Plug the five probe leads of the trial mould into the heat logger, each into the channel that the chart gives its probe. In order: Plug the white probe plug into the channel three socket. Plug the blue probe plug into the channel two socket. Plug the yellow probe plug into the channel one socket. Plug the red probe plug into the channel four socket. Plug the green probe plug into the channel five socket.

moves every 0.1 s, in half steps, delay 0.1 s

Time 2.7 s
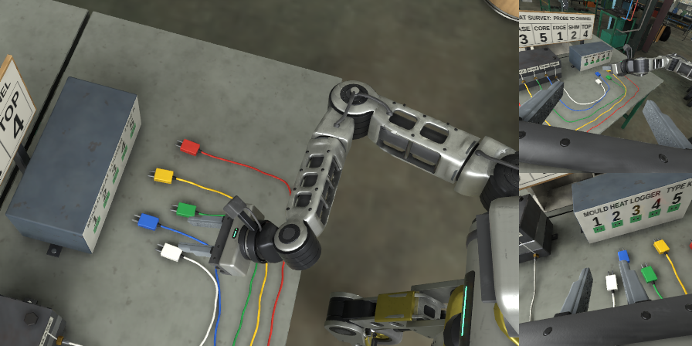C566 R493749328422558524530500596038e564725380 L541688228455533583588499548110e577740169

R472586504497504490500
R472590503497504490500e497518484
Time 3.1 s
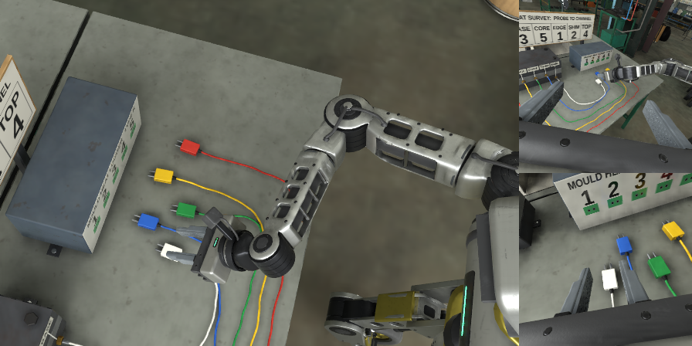C566 R486770329428565525532500595038e563729376 L541688228455533583588499548110e577740169

R488552503e499514490
R494534501500500498500e501514494
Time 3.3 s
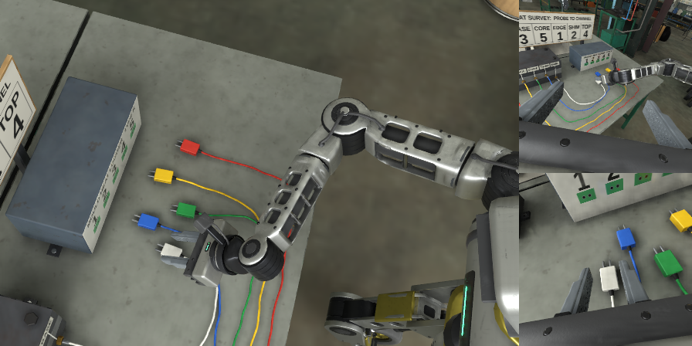C566 R485776329428565525533500594038e563730375 L541688228455533583588499548110e577740169

R498516500
hold
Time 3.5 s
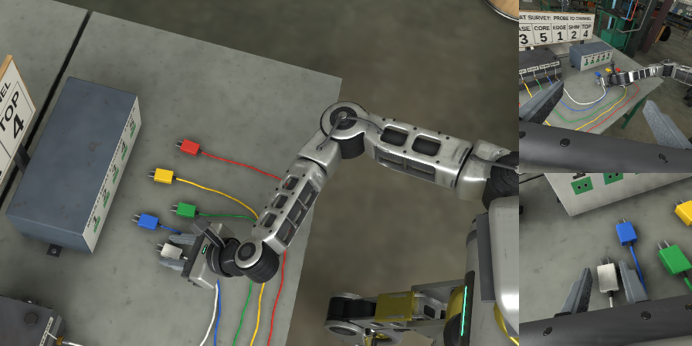C566 R484778329429566525533500594038e563732374 L541688228455533583588499548110e577740169

hold
R500500502500500500462
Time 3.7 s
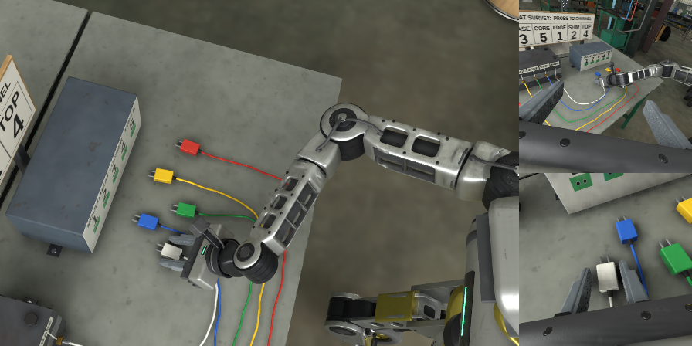C566 R484778329429566525533500594038e563732374 L541688228455533583588499548110e577740169

hold
R500500500
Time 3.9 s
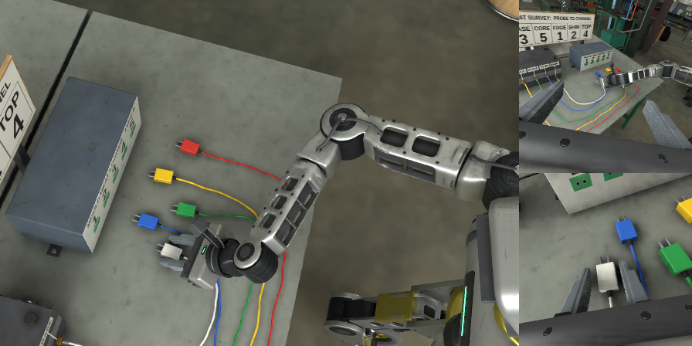C566 R484778329429566525533500594024e563732375 L541688228455533583588499548110e577740169

hold
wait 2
R496484502
